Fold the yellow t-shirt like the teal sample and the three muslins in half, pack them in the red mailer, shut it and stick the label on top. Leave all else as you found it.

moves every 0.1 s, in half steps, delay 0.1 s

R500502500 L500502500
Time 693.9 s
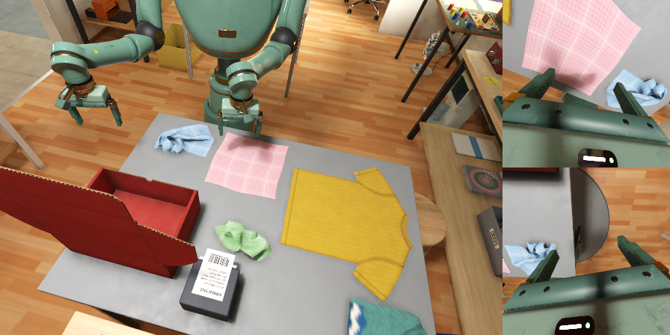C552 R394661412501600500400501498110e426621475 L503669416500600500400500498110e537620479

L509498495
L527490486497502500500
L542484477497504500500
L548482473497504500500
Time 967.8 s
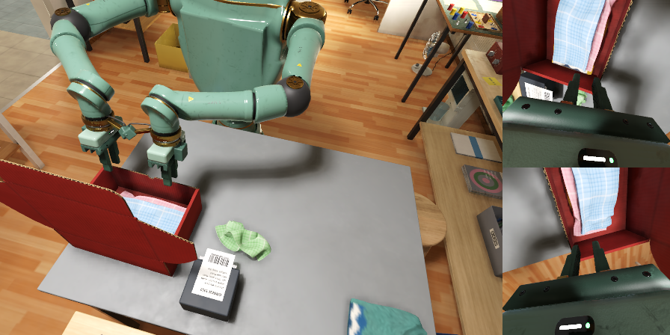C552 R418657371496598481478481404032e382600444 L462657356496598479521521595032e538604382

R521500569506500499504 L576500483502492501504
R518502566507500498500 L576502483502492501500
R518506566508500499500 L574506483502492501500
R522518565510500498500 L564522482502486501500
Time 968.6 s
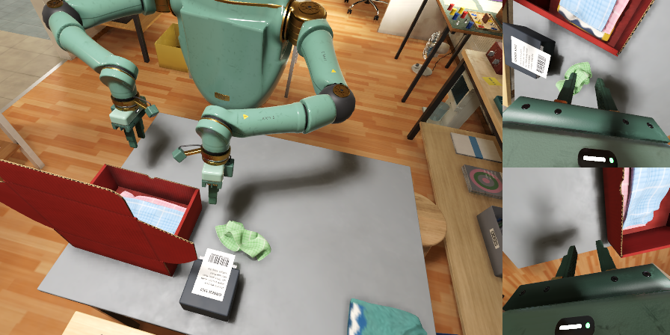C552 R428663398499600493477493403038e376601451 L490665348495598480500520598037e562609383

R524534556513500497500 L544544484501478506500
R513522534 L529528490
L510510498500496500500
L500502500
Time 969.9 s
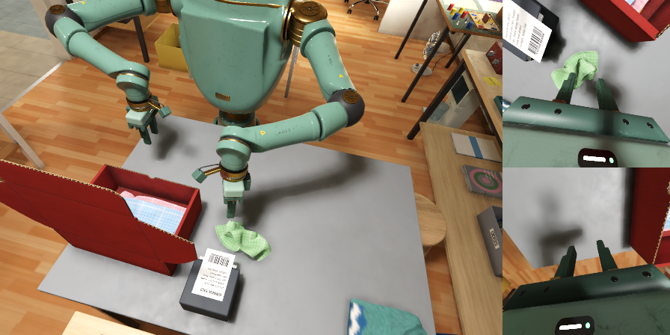C552 R435668406501600500478500402039e381603448 L502672344496598479487520597039e573612384

B501546519
B500551521
B500552521
B500550521
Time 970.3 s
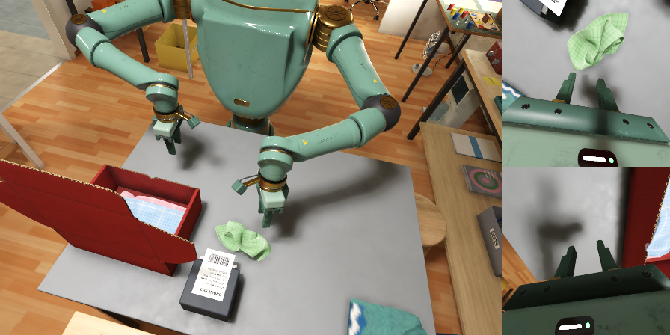C552 R460668395500600500484500401039e404603433 L530672337497598479481520596039e599612381

B500545519
B500536515
B501525510
hold
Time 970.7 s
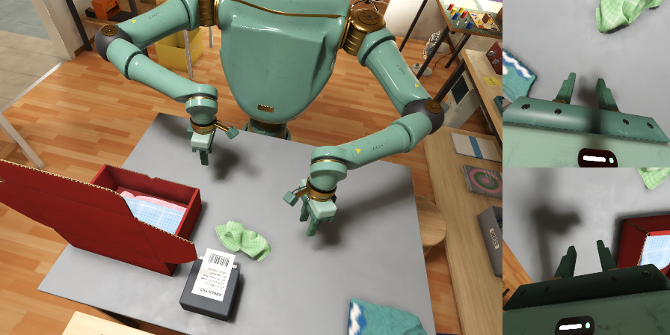C552 R482668387500600500489500401039e422602424 L555672333498598479476519595039e619612381

hold
hold
hold
hold
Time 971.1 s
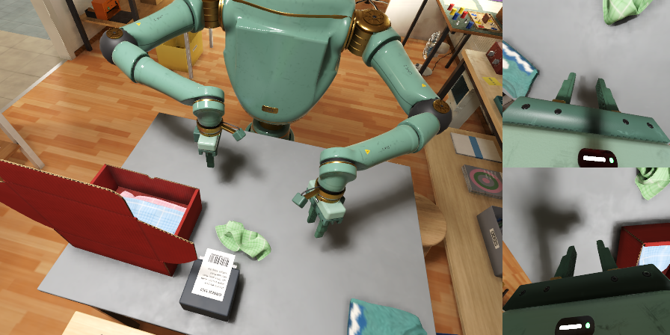C552 R483668387500600500489500401039e422603423 L556672333498598479476520595039e620612380

hold
hold
hold
hold
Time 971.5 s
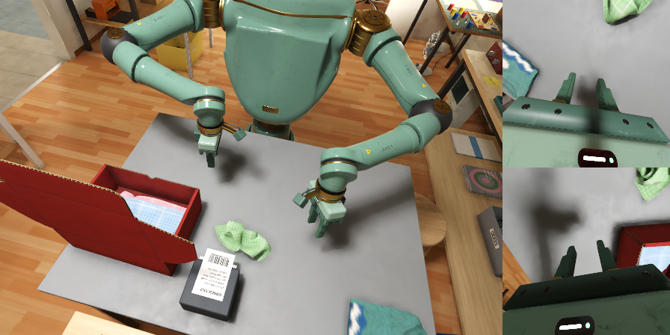C552 R483668386500600500489500401039e422603423 L557672333498598479476520595039e620612380

R504502493500516500500
R506502487498530499500
R507502482498536499500
R507500482498536499500
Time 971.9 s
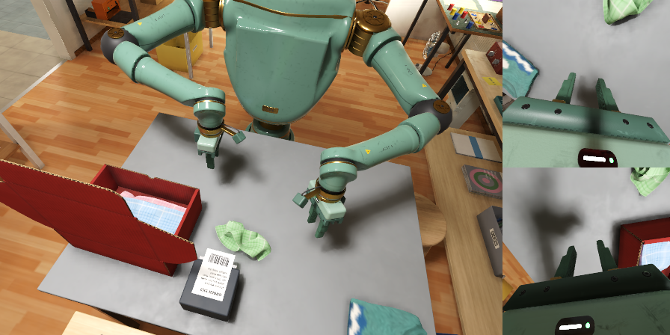C552 R484668384500600500475500403039e424602422 L557672333498598479476520595039e620612380

R506500484500536500500
R506502484500538500497
R508502484498536499500
R508500484498536499500
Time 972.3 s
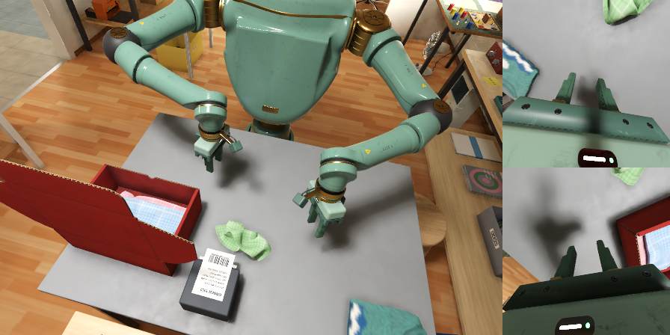C552 R485668380500600500449500414036e426600420 L557672333498598479476520595039e620612380

R507500482498536499500
R507502482498536499500
R507502485498536499500
R507502485497536500500
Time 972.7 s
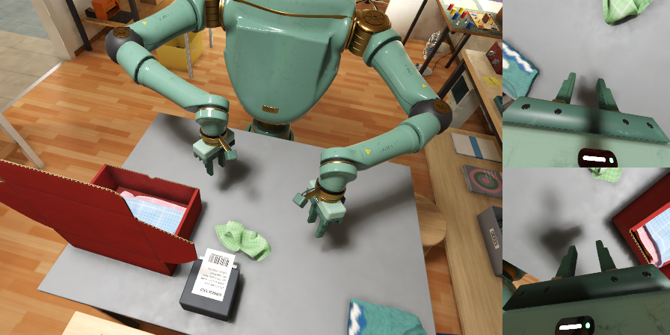C552 R487668376501600499427500431036e429599418 L557672333498598479476520595039e620612380

R506502484499536502500
R507500482500536500500
R507500482498536499500
R506502484498536499500
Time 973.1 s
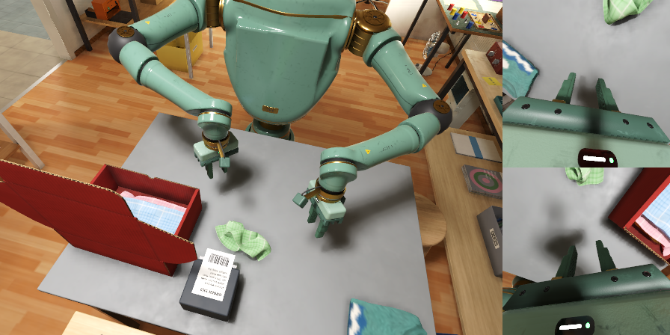C552 R488668373500600498412499453036e432597415 L557672333498598479476520595039e620612380

R506502484498536499500
R508502484498536499500
R507500482498536499500
R506500484498536499500
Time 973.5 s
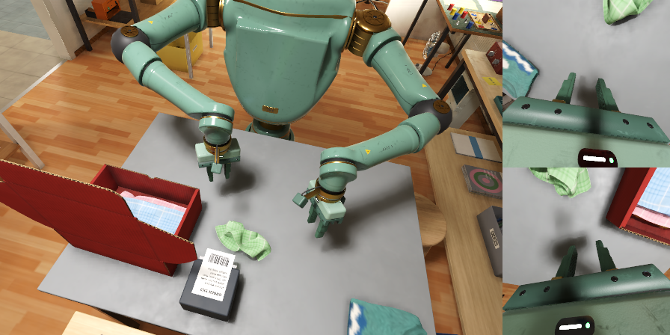C552 R490668369500600497402499479036e435596413 L557672333498598479476520595039e620612380

R506502484498536499500
R506502484498536499497
R506506484500536500500
R504512483500536500500
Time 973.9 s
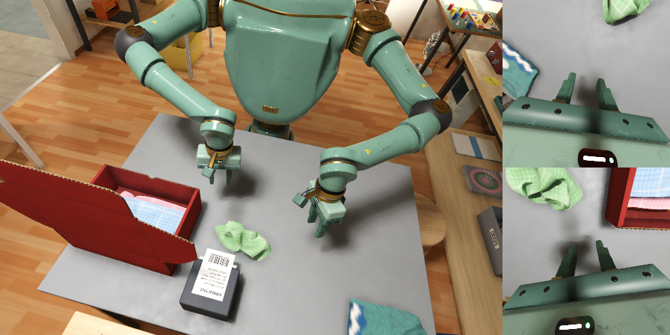C552 R491668365500600497400500507033e438595412 L557672333498598479476520595039e620612380

R502514481500534500500
R503514484500534500500
R503514484498536499500
R504514483498536499500
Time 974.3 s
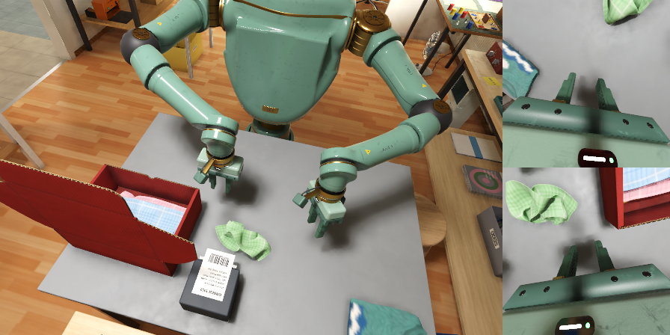C552 R491671361499600498406500533033e442595410 L557672333498598479476520595039e620612380

R502514481501536498500
R502514481501534498500
R501514483498534499500
R503514484498536499500
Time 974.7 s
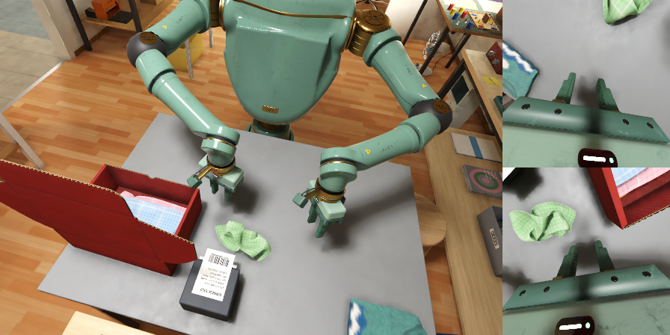C552 R492673357499600499418500557033e446597408 L557672333498598479476520595039e620612380

R503514484500536500500
R502514481500534500500
R502514481500534500500
R502514481500536500500
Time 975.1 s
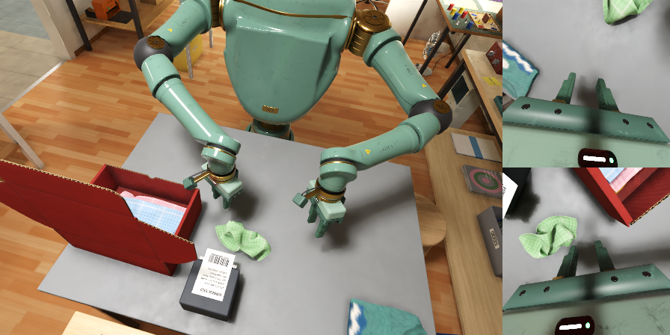C552 R492676353499600499436500577033e450598406 L557672333498598479476520595039e620612380

R504514483498536499500
R503514484498534499500
R501514483501534498500
R502514481501536498500
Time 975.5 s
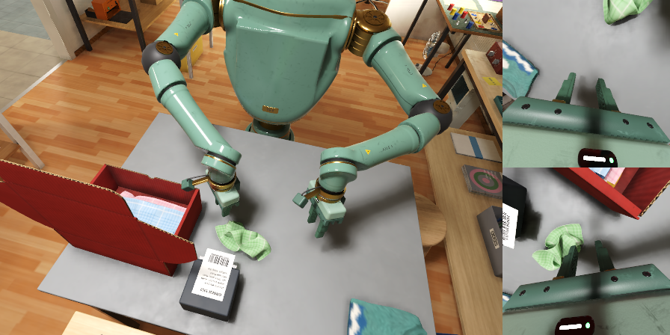C552 R493679349499600499459500591033e455601405 L557672333498598479476520595039e620612380

R504516483500536500500
R504514483498536499500
R502514481498534499500
R501514483500532500500
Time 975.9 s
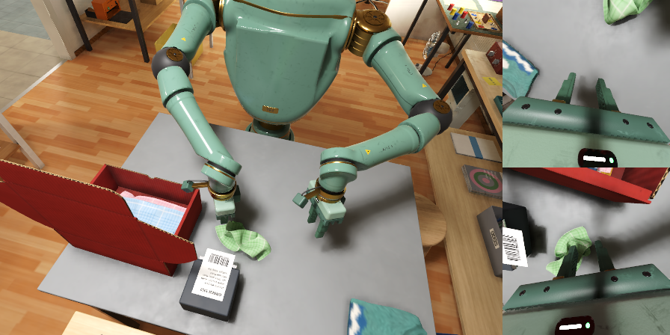C552 R494682344500600500485500599033e461604404 L557672333498598479476520595039e620612380

R500510490500520500500
hold
hold
hold
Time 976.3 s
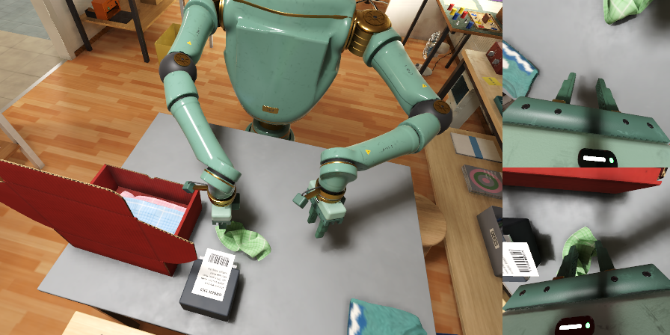C552 R494683343500600500497500600033e463605404 L557672333498598479476520595039e620612380

hold
R497516497
R494532495
R494540495
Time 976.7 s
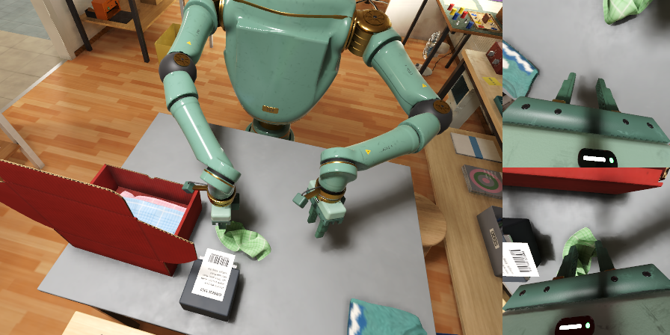C552 R493685342500600500497500600033e464608404 L557672333498598479476520595039e620612380

R497538495
R501532496
R504526495
R507522495
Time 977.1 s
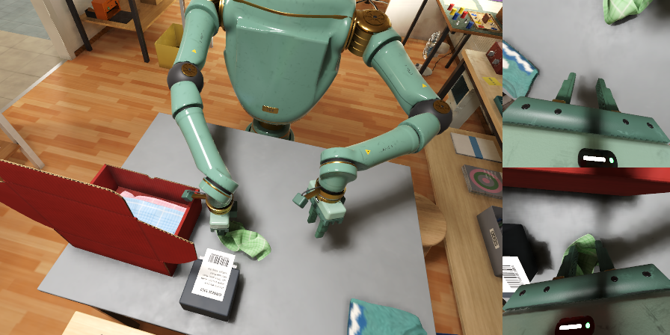C552 R493692341500600500497500600033e468613404 L557672333498598479476520595039e620612380

R508522496
R507520495
R503520497500502500497
R503518500
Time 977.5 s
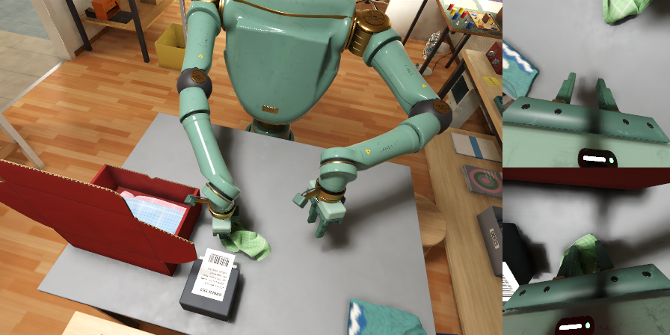C552 R494696340500600500497500600033e474617405 L557672333498598479476520595039e620612380

R503518500
R501512498
hold
hold
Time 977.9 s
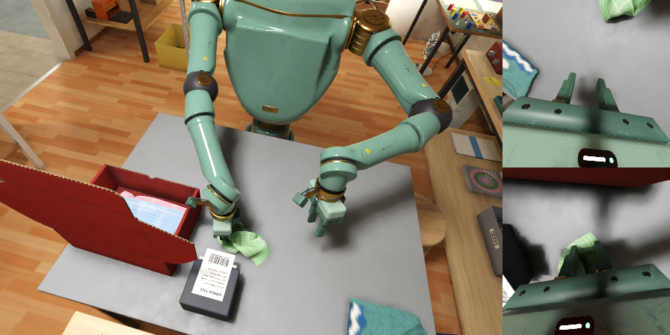C552 R494698340501600500497500600030e476619405 L557672333498598479476520595039e620612380

R500512500502500501503
hold
hold
hold
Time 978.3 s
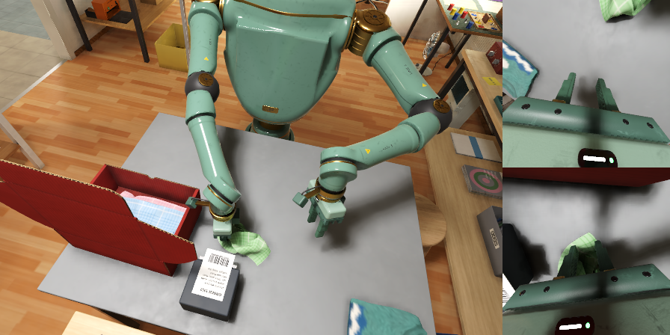C552 R494698340500600500497500600032e477619405 L557672333498598479476520595039e620612380

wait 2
R496512502
R492510504
R489510504
R486510504502500501495
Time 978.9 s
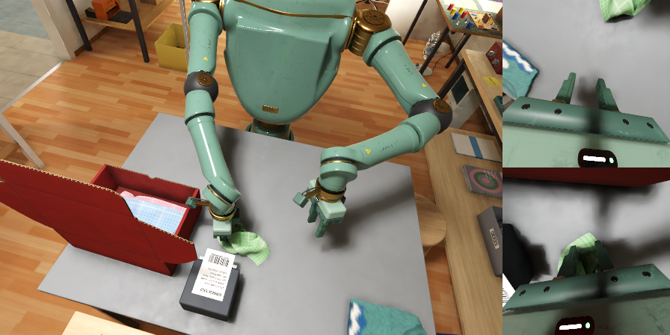C552 R494698340501600499497501600033e474618405 L557672333498598479476520595039e620612380

hold
hold
hold
R495510503502500501497
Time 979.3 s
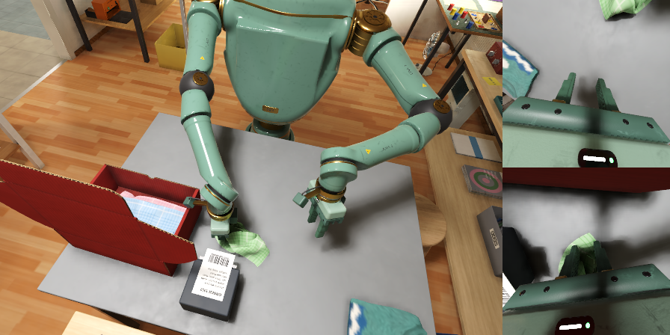C552 R493698340501600499497501600028e473618405 L557672333498598479476520595039e620612380

hold
R496510505502500501496
hold
R497510503502500501496
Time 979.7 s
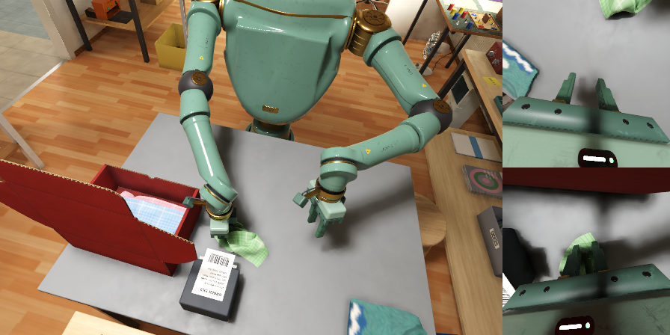C552 R492698340501600499497501600022e472618405 L557672333498598479476520595039e620612380

hold
R497510503502500501496
hold
R496510505502500501495
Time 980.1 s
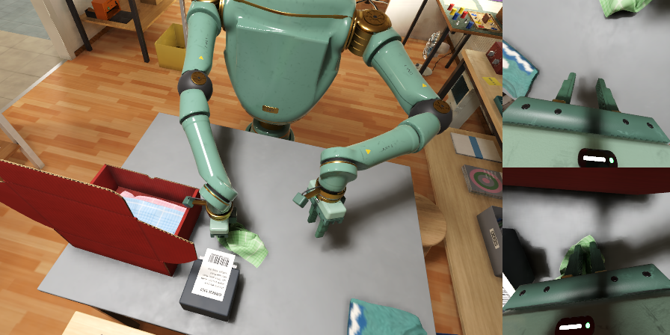C552 R492698340501600499497501600015e472618405 L557672333498598479476520595039e620612380

hold
R497510503502500501497
hold
R497510503502500501497
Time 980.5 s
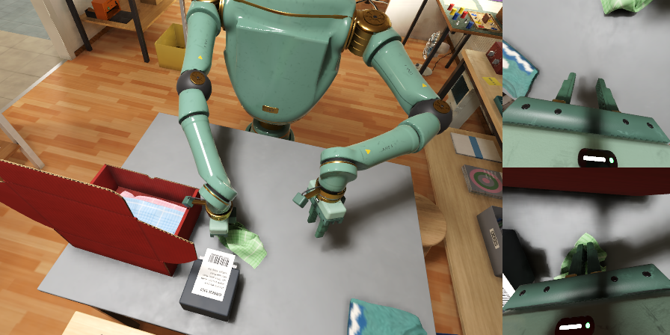C552 R492698340500600499497501600006e472618405 L557672333498598479476520595039e620612380

hold
R497510503502500501507
hold
hold
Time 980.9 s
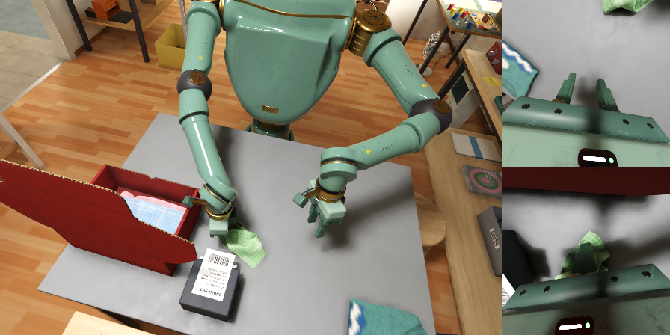C552 R492698341500600500497500600004e472618405 L557672333498598479476520595039e620612380

hold
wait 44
R497510500500500500495
hold
R497510503
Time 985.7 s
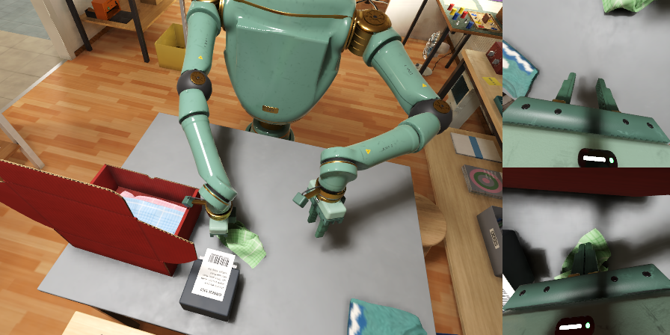C552 R492698341501600499497501600000e471618405 L557672333498598479476520595039e620612380

hold
hold
hold
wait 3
Re499508502
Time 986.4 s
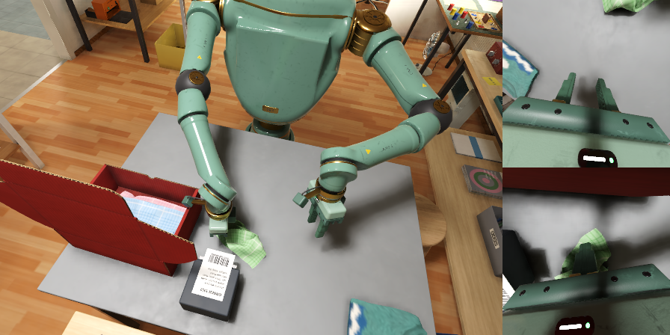C552 R492698341501600499497501600000e471617405 L557672333498598479476520595039e620612380

Re496516505
R496510502e495520506
Re498522506
Re499522507
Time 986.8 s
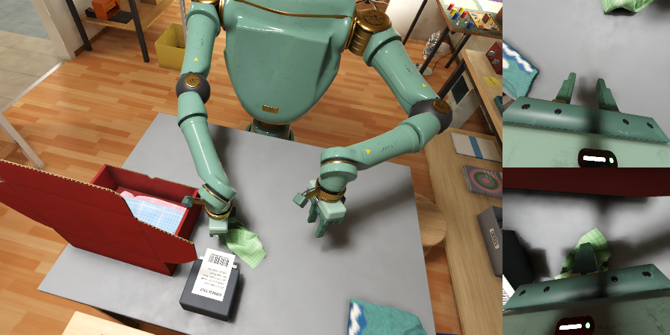C552 R492698341501600499497501600000e470622406 L557672333498598479476520595039e620612380

Re502522507
Re504522508
Re506522508
R496510502e508522506
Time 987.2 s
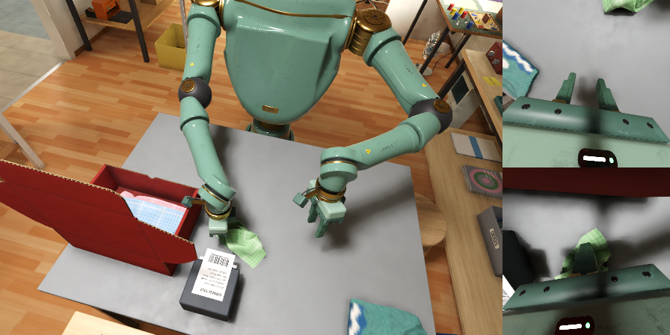C552 R492698341501600499497501600000e471626408 L557672333498598479476520595039e620612380

Re509520508
Re512518507
Re515518507
Re518516507
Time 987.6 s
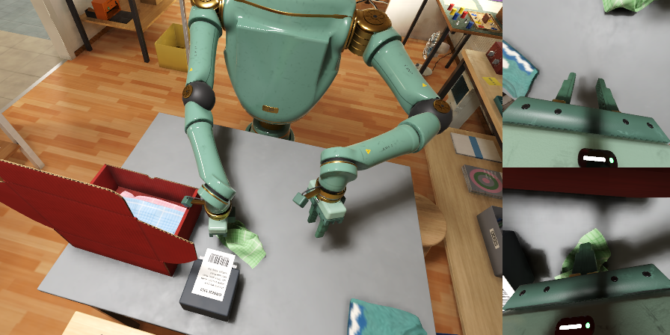C552 R492698341501600499497501600000e474630410 L557672333498598479476520595039e620612380

Re519514505
R496510505e516518506
R501512521e502544523
R505512541e488568537
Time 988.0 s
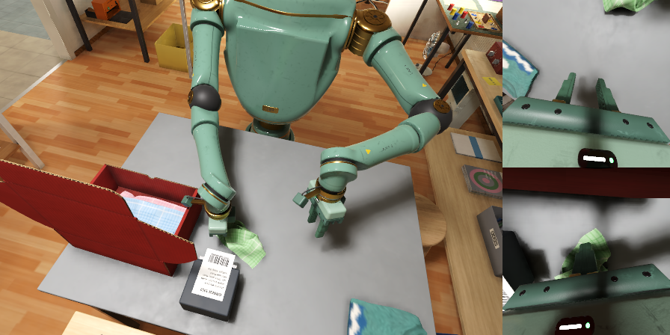C552 R492698342501600499497501600000e476636413 L557672333498598479476520595039e620612380

R508510553
R510512554
R511512553503500503500
R510510554
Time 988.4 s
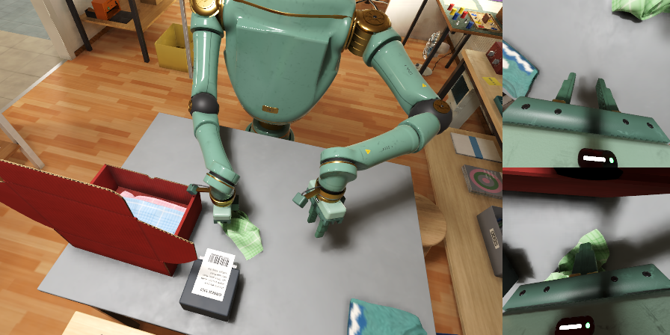C552 R495698353501600499497501600000e474650423 L557672333498598479476520595039e620612380

R510510554
R511512553
R512512554502500501500
R511512556
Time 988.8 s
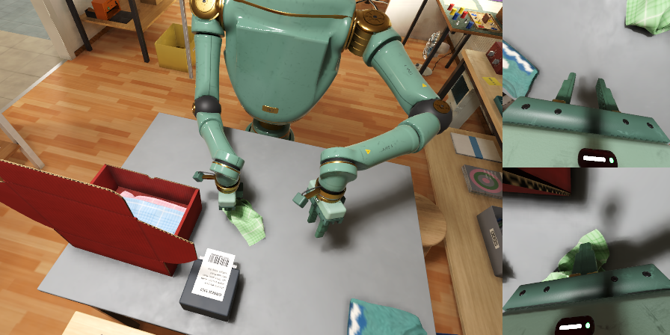C552 R498698364501600499497501600000e475658432 L557672333498598479476520595039e620612380

R505512553502498501500e504530539
R499512551503496503500e500526538
R494512552503494503500
R494512552503494500500
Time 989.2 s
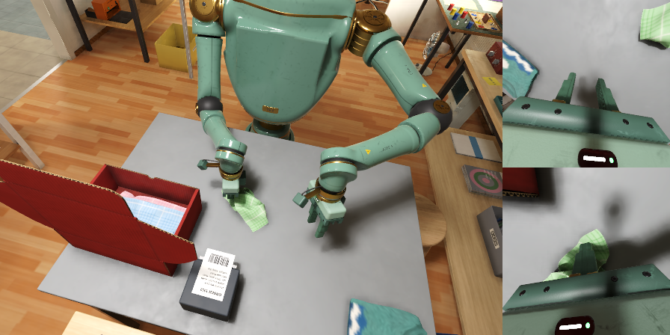C552 R498698375500600499494501600000e476664441 L557672333498598479476520595039e620612380

R494512552503494500500e498520540
R492512551503494503500e495518537
R492512551503494503500
R492512551502494501500e522520546
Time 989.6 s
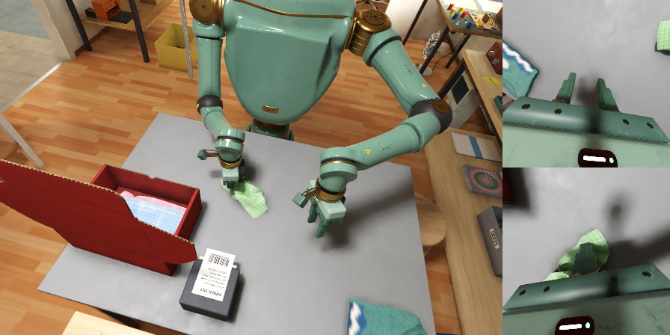C552 R497698385501600499490501599000e475669450 L557672333498598479476520595039e620612380

R483512549502492501500e529518550
R473514545503490503500e501514542
R464514540503488503500e455508530
R460514539502488501500e434504526
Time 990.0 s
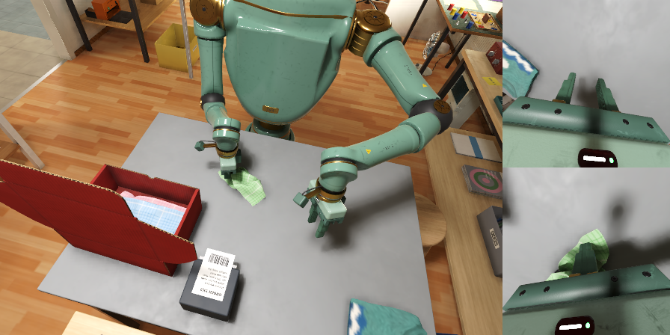C552 R493698395501600499483501598000e473672459 L557672333498598479476520595039e620612380

R461514541502488501500e436502530
R463512542502488501500e440498529
R461512535502488501500e438494522
R457512524502490501500e435490514
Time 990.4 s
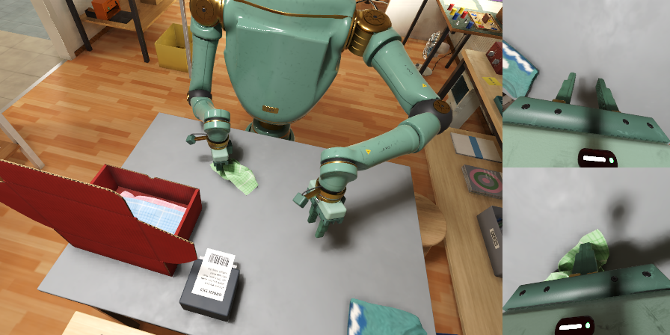C552 R485698403501600499474501597000e460672466 L557672333498598479476520595039e620612380

R455512517502492501500e434484508
R456512516502492501500e436480509
R455510517502492501500e439478512
R455510517502492501500e440478513
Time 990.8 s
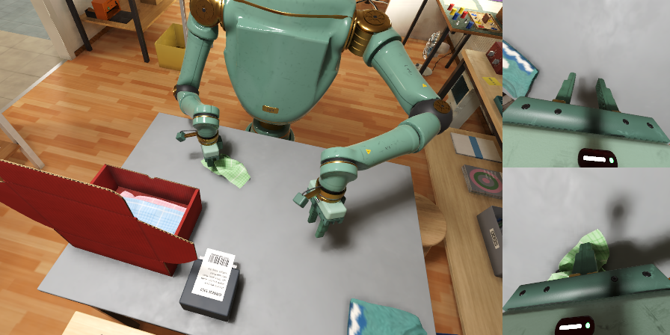C552 R477698406501600499468501595000e448669469 L557672333498598479476520595039e620612380

R455510517500492503500e440476513
R456510516500492503500e442474514
R468510510502494501500e461480510
hold
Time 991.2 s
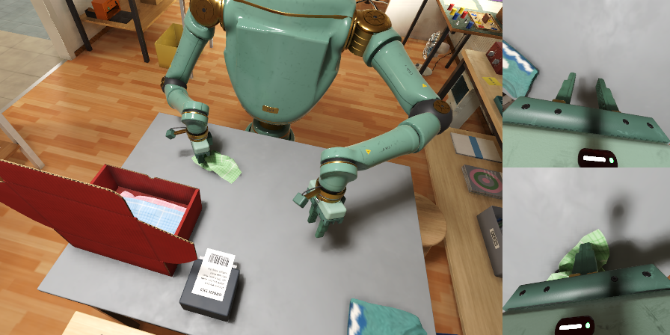C552 R469698409501600500463501593000e438664472 L557672333498598479476520595039e620612380

hold
hold
R496510502
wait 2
L473510527503508500494
